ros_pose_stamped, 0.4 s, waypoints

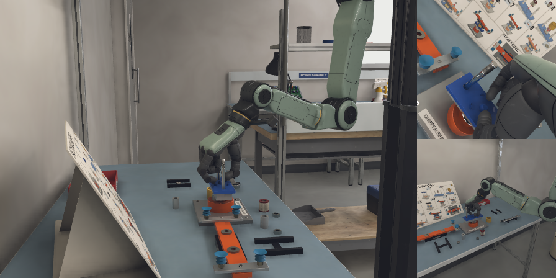R 492 303 87, 2 -8 -100, 85 53 -2, 11, tips 22 35 129, 23 78 131, 8 52 88, -14 49 79. Base. Camera 425 1383 389, 9 -98 -17, -100 -9 -1
pose: {position: {x: 0.4923, y: 0.3025, z: 0.0874}, orientation: {x: 0.485, y: 0.874, z: -0.028, w: 0.028}}
gripper: {position: 0.0112}
thumb: {thumb_x: 0.0220, thumb_y: 0.0349, thumb_z: 0.1287}
index: {index_x: 0.0233, index_y: 0.0779, index_z: 0.1308}
middle: {middle_x: 0.0082, middle_y: 0.0525, middle_z: 0.0885}
ring: {ring_x: -0.0137, ring_y: 0.0485, ring_z: 0.0787}
base: {forward: 0.0000, left: 0.0000, turn_left: 0.000}

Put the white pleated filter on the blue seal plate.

pose: {position: {x: 0.5028, y: 0.3127, z: 0.1126}, orientation: {x: 0.487, y: 0.872, z: -0.027, w: 0.031}}
gripper: {position: 0.0121}
thumb: {thumb_x: 0.0221, thumb_y: 0.0352, thumb_z: 0.1286}
index: {index_x: 0.0233, index_y: 0.0779, index_z: 0.1307}
middle: {middle_x: 0.0082, middle_y: 0.0525, middle_z: 0.0889}
ring: {ring_x: -0.0137, ring_y: 0.0482, ring_z: 0.0796}
base: {forward: 0.0001, left: 0.0000, turn_left: -0.001}
